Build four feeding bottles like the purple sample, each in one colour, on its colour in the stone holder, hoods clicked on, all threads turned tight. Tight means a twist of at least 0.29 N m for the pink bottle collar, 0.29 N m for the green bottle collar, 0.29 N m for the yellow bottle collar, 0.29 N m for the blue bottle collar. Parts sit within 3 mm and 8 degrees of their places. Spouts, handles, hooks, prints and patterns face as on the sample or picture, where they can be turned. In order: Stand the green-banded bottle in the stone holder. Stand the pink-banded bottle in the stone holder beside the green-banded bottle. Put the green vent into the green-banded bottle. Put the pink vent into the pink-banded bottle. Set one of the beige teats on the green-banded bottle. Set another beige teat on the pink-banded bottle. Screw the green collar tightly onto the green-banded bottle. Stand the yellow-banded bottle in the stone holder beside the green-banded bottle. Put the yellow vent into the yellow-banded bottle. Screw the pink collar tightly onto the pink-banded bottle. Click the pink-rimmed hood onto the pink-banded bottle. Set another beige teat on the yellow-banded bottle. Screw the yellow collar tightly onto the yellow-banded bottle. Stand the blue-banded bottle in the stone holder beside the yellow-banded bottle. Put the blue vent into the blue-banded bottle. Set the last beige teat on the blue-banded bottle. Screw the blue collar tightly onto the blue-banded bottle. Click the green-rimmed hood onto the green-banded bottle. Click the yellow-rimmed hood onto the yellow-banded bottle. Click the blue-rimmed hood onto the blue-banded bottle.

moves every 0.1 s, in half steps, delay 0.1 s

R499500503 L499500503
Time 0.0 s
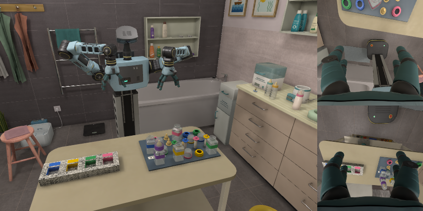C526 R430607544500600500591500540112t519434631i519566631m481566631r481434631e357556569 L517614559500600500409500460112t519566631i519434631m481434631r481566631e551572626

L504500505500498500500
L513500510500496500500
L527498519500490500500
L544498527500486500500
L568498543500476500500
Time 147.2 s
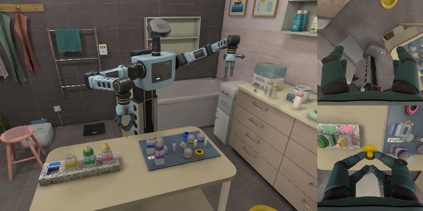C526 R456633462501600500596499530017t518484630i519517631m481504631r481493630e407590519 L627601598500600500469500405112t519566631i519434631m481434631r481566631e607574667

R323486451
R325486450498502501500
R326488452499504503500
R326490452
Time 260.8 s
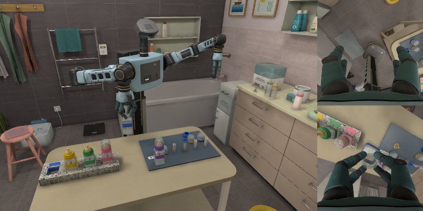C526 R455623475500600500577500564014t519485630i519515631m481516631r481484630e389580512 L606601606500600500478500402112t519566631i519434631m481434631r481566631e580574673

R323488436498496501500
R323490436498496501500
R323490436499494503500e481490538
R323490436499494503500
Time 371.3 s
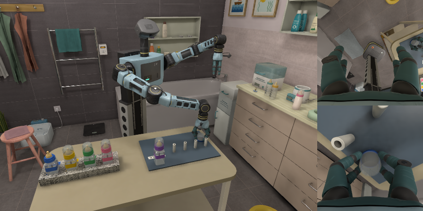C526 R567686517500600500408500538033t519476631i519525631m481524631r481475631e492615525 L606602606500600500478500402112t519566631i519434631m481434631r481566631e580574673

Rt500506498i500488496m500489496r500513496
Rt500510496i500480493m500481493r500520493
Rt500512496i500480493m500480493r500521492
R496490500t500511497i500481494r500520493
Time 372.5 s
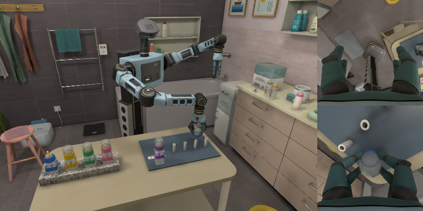C526 R558673514501600499408501538028t519478630i519523630m481522630r481477631e481614511 L606602606500600500478500402112t519566631i519434631m481434631r481566631e580574673

R335450439
R333458438
R331460439
R330462437
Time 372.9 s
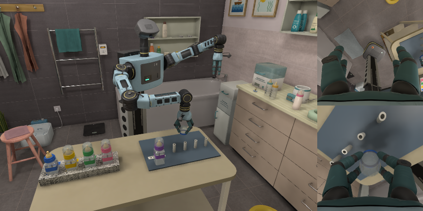C526 R534664505501600499408502539028t519478630i519523630m481522630r481477631e457612497 L606602606500600500478500402112t519566631i519434631m481434631r481566631e580574673

R330462437
R331462439
R333462438
R333462438
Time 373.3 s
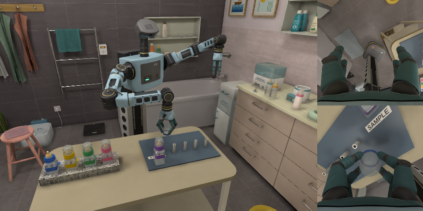C526 R508659495501600499408501538028t519478630i519523630m481522630r481477631e431607493 L606602606500600500478500402112t519566631i519434631m481434631r481566631e580574673

R333464438
R333462438
R333462438
R333460438
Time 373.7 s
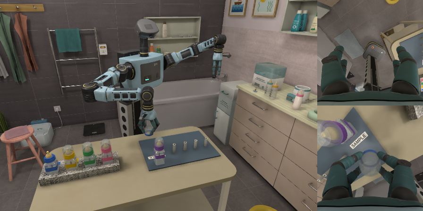C526 R483653485501600500408501538028t519478630i519523630m481522630r481477631e406598499 L606601606500600500478500402112t519566631i519434631m481434631r481566631e580574673

R333460438
R333460438
R333462438
R333462438e440458579
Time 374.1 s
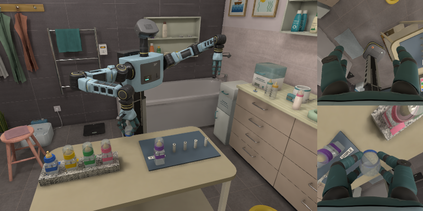C526 R456647475501600500408501538028t519478630i519523630m481522630r481477631e389587512 L606601606500600500478500402112t519566631i519434631m481434631r481566631e580574672

R334460440
R334460440
R334462440
R334462440
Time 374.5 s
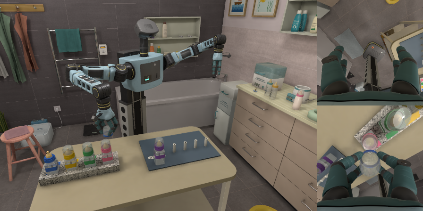C526 R430641466501600500408501538028t519478630i519523630m481522630r481477631e380580524 L606601606500600500478500402112t519566631i519434631m481434631r481566631e580574672

R335462439
R335462439
R335462439e504506490
R335470439e513514473
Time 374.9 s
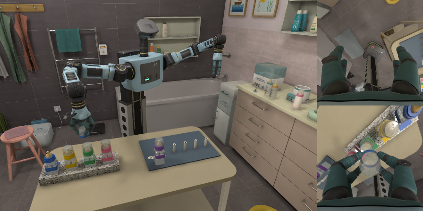C526 R404635456501600500408501538028t519478630i519523630m481522630r481477631e378578528 L606601606500600500478500402112t519566631i519434631m481434631r481566631e580574672

R336482441e521520457
R349510446e529526445
R368536454
R404564467
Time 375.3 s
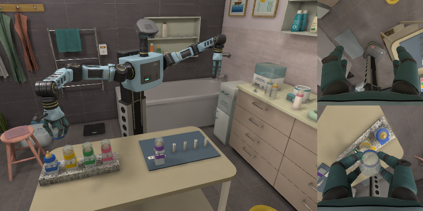C526 R379632446502600500408501538028t519478630i519523630m481522630r481477631e381580523 L606601606500600500478500402112t519566631i519434631m481434631r481566631e580574672

R439576480
R470570491
R488554497
R496532500
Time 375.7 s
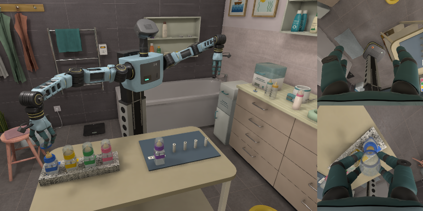C526 R366642442501600500408501538028t519478630i519523630m481522630r481477631e385585516 L606601606500600500478500402112t519566631i519434631m481434631r481566631e580574672

hold
R501504502
hold
hold
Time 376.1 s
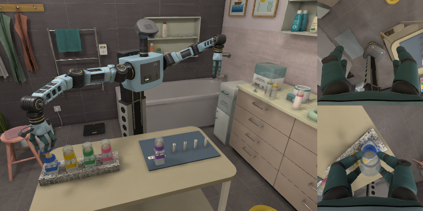C526 R365646441500600500408500538028t519478630i519523630m481522630r481477631e385586515 L606601606500600500478500402112t519566631i519434631m481434631r481566631e580574672

hold
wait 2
R502498506
R504498505
hold
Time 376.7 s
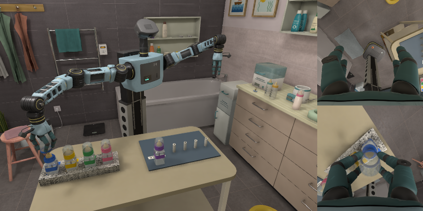C526 R366646442500600500408500538028t519478630i519523630m481522630r481477631e385586516 L606601606500600500478500402112t519566631i519434631m481434631r481566631e580574672

hold
hold
R500508504493500499500
R499520509485500495500
R497534514473500492500
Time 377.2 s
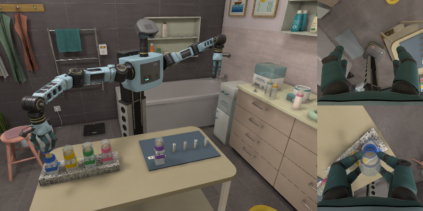C526 R366647442500600499408500538028t519478630i519523630m481522630r481477631e385585516 L606601606500600500478500402112t519566631i519434631m481434631r481566631e580574672

R495542519468500490500
R495542519468500490500
R498534516475500491500
R499522509
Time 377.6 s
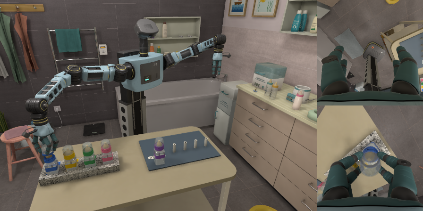C526 R366653443504599484408510538029t519478630i519523630m481522630r481477631e379583525 L606601606500600500478500402112t519566631i519434631m481434631r481566631e580574672

R501510502492500497500
R502502495
R503500488500500500500
R505500487512500503500
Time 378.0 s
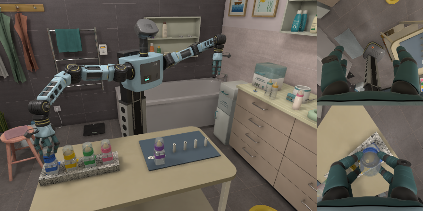C526 R366656443506597478408514537029t519478630i519523630m481522631r481477631e377583529 L606601606500600500478500402112t519566631i519434631m481434631r481566631e580574672

R503502488525500507500
R504504490534500509500
R503506492537500510500
R502510499528500510500t499510497i501481494m501482494r501520493
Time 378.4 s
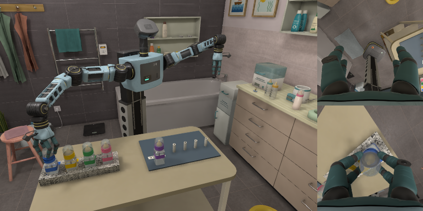C526 R366656441504599487408508538029t519478630i519523630m481522631r481477631e381585521 L606601606500600500478500402112t519566631i519434631m481434631r481566631e580574672

R500512506518500506500i501481494m501482494r501520493
R498514510i501482494m501482494r501519493
R499518507i501481494m501482494r501519493
R499528503i501482494m501482493r501519493
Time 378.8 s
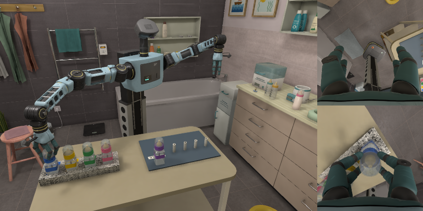C526 R366657442500600500408500538029t519478630i519523630m481522631r481477631e386588514 L606601606500600500478500402112t519566631i519434631m481434631r481566631e580574672

R498536501500500500500i501482494m501482493r501519493
R498538501
hold
hold
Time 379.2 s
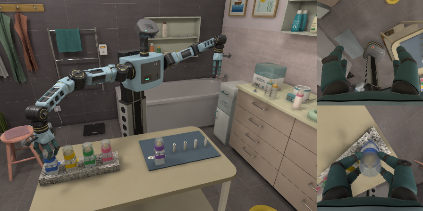C526 R366658442500600499408500539029t519478630i519523630m481522630r481478630e387588513 L607602607500600500478500402112t519566631i519434631m481434631r481566631e580574672

hold
hold
hold
R500516500
R500502500
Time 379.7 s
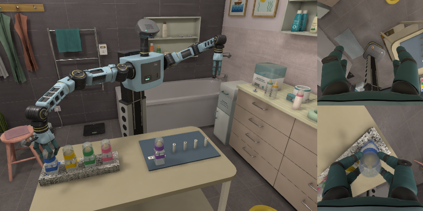C526 R366658442500600499408500539029t519478630i519523630m481521629r481477630e387589513 L607602607500600500478500402112t519566631i519434631m481434631r481566631e580574672

R500494500
R500488500
R501488502
hold
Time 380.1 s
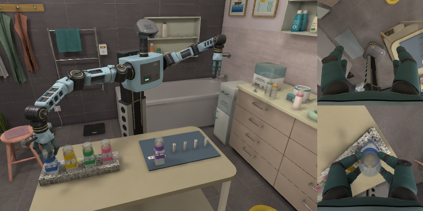C526 R366658442500600500408500538029t519478630i519523630m481522630r481477630e386588514 L606601606500600500478500402112t519566631i519434631m481434631r481566631e580574672

R500492504
hold
hold
hold
R501504502
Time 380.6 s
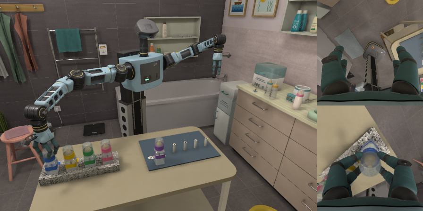C526 R366657442500600500408500538029t519478630i519523630m481522630r481477630e386587514 L606601606500600500478500402112t519566631i519434631m481434631r481566631e580574672

R502508504
hold
R500504504
hold
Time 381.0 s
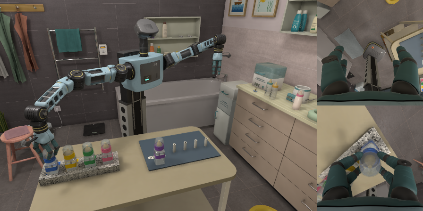C526 R366658442500600500408500538029t519478630i519523630m481522630r481477630e386588514 L606601606500600500478500402112t519566631i519434631m481434631r481566631e580574672

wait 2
R501498502t500505499i500490498m500491498r500510498
Rt500499500i500499500m500499500r500499500
R501494502t500498500i500502500m500502500r500498500
R499490503t500496500i500504500m500504500r500496500
R499482503t500494500i500506500m500506500r500495500
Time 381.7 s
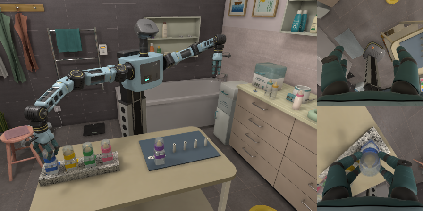C526 R366657442500600500408500538033t519476630i519525630m481524630r481475631e386588514 L606601606500600500478500402112t519566631i519434631m481434631r481566631e580574672

R500472504t500493500i500506500m500507500r500494500
R502458506t500496501m500505501r500496501
R505444511
R512426523i500501501e475480534
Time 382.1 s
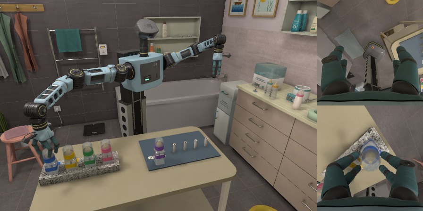C526 R366653442500600500408500538045t519469631i519531630m481530631r481469631e385587515 L606601606500600500478500402112t519566631i519434631m481434631r481566631e580574672

R521410539
R532400560
R542396578
R544406584
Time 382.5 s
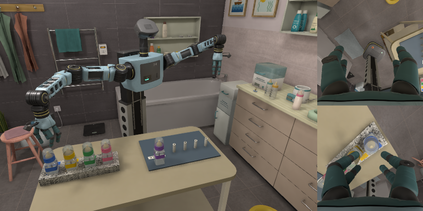C526 R370640448500600500408500538046t519469631i519531631m481531631r481469631e381582522 L606601606500600500478500402112t519566631i519434631m481434631r481566631e580574672

R542420580
R535442561
R525460544
R513478527
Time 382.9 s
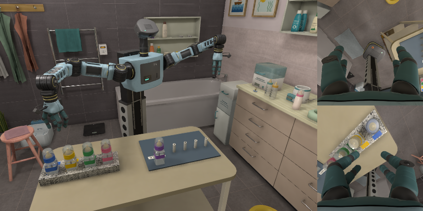C526 R376627459499600499408500538046t519469631i519531631m481531631r481469631e375575535 L606601606500600500478500402112t519566631i519434631m481434631r481566631e580574672

hold
hold
hold
hold
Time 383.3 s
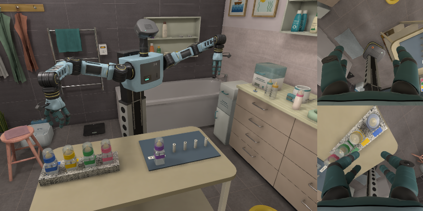C526 R378625461500600500408500538046t519469631i519531631m481531631r481469631e375574538 L606601606500600500478500402112t519566631i519434631m481434631r481566631e580574672

hold
hold
hold
hold
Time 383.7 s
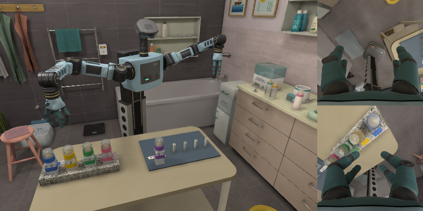C526 R378625461500600500408500538046t519469631i519531631m481531631r481469631e375574538 L606601606500600500478500402112t519566631i519434631m481434631r481566631e580574672

hold
hold
hold
hold
